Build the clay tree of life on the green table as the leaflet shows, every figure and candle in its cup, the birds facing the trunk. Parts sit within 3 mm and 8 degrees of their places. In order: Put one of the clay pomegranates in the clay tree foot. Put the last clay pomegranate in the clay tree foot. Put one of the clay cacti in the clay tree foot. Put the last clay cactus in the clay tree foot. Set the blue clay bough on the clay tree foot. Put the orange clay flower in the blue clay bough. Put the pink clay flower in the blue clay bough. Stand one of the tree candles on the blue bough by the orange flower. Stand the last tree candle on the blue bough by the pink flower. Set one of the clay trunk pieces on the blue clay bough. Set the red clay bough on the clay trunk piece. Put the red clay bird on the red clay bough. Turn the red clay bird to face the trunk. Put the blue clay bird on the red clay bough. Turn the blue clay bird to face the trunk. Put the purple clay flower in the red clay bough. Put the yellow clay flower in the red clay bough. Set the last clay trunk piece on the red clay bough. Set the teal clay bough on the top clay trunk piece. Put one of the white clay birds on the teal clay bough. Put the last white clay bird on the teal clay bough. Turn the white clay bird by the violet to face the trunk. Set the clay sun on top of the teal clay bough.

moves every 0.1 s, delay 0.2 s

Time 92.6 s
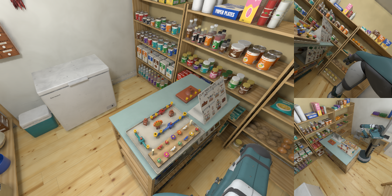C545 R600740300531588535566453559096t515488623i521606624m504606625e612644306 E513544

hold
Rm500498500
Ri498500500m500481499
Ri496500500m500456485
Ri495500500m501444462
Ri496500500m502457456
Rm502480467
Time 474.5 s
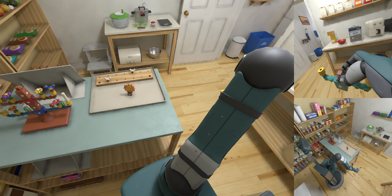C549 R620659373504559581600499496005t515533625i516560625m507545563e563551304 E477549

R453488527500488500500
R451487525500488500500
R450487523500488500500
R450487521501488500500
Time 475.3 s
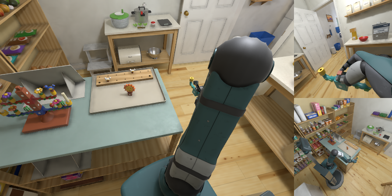C549 R578648394476558578595498531005t515533625i516560625m507545563e546545303 E477549

R447487512500488500500
R446487511500487500500
R449488510500488500500
R467492506
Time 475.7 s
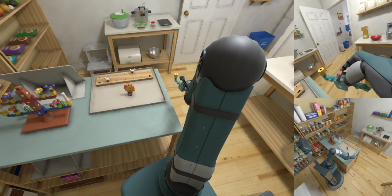C549 R556643398463559572588498547005t515533625i516560625m507545563e539542298 E477549

R486497503500497501500
R496499501
hold
hold
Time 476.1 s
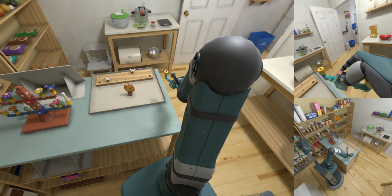C549 R545640400457559568584498555005t515533625i516560625m507545563e536541296 E477549

hold
R480495505500495500500
R459490510500490500500
R449487512501488500500
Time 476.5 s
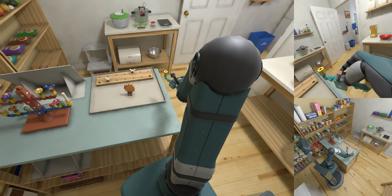C549 R544640401456559568583498555005t515533625i516560625m507545563e536541296 E477549

R448487513501488500500
R448488513500488500500
R447488514500488500500t503507498
R447488514501489500500
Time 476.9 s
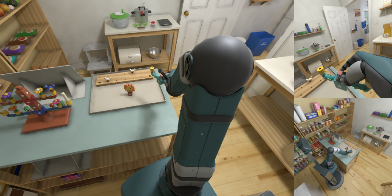C549 R524635406446558560573498568005t515533625i516560625m507545563e532541295 E477549

R447488514501489500500
R447489514500489500500
R446489514500490500500
R446489512500490500500t501506498
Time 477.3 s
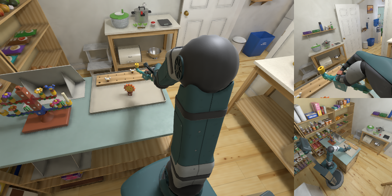C549 R505631411438559552563497578004t516533624i516560625m507545563e529542298 E477549

R446490510500490500500
R446490508501490500500
R446490506501490501500
R445490504500491501500
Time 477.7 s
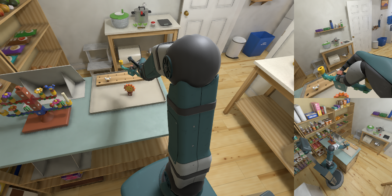C549 R480627416431559541550497587004t516533624i516560625m507545563e524543302 E477549

R445489502500491500500
R445490500500491500500
R446490498501491500500
R446491495501491500500
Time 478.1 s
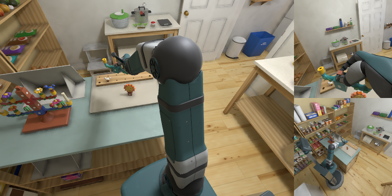C549 R457623417426559532538497593004t516533624i516560625m507545563e518546306 E477549

R446490494500491501500
R446490492500491501500
R447491490500491500500
R448491488501491500500t500506499i501493498
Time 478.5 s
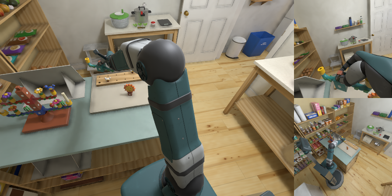C549 R434619415423559523526497597004t516533624i516560625m507545563e511549309 E477549

R448491486501492501500
R448491485500492501500
R449491483500492500500
R450491481500492500500
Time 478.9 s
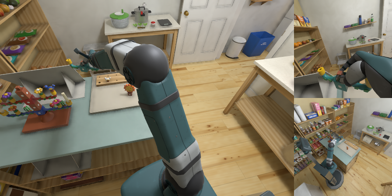C549 R413616410420559514514496599005t515532625i516559625m507545563e503552311 E477549

R450491480500492501500
R451491478500492501500
R452492477500492500500
R453492475501492500500
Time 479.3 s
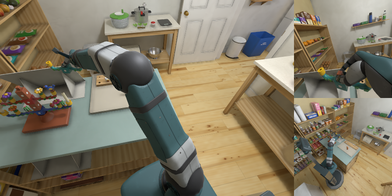C549 R391612402420559504502496600005t515532625i516559625m507545563e495557312 E477549

R453492474501492501500
R454492472500493501500
R455492471500493501500
R457493470500493501500
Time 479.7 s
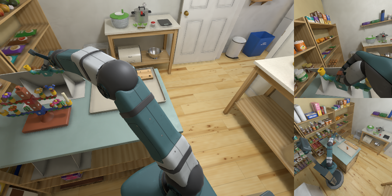C549 R371609392420559495491496600005t515532625i516559625m507545563e486562311 E477549

R458494469500493500500
R462494471500493500500
R468495474500494501500
R477497479500496501500
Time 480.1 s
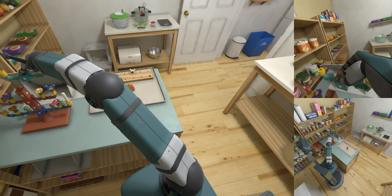C549 R353607379421560487481496598005t515532625i516559625m507545563e477569310 E477549

R484499485500497501500
R491501492
R496504496500499500500
R499504498
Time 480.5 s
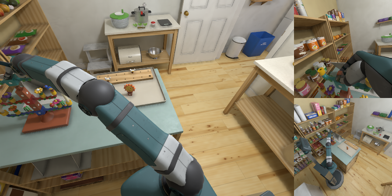C549 R344606371421559483476496597005t515532625i516559625m507545563e471575309 E477549

R500503499
hold
R501501500
hold
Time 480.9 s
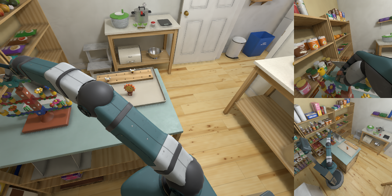C549 R343608370421559483475496597005t515532625i516559625m507545563e470576308 E477549

hold
hold
hold
hold
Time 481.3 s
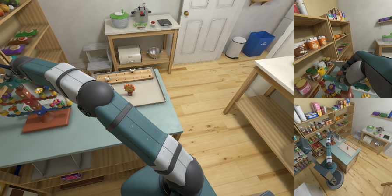C549 R343608370421559483475496597005t515532625i516559625m507545563e470576308 E477549

R501501500498501499500
R502503500496501498500
R502504501497501498500
R501504501
